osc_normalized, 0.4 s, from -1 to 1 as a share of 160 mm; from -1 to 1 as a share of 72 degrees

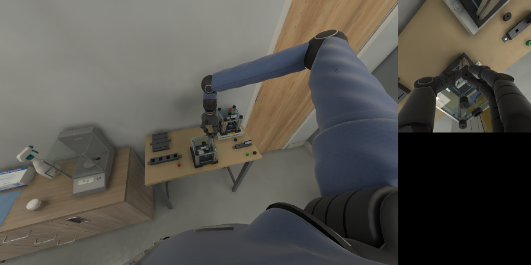R 707 -246 164, -3 -4 -100, -72 -70 5, 12, tips 0 -18 176, 15 17 178, -15 17 178. Base. Head -14 48. Camera 134 -27 858, 64 -16 -75, -25 -97 0

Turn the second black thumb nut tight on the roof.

[0.008, -0.013, 0.000, 0.008, 0.002, -0.600, 1.00, 0.000, 0.000, 0.000, 0.000, 0.000, 0.000, 0.000, 0.000, 0.000, 0.000, 0.000, 0.000, 0.000, 0.000]
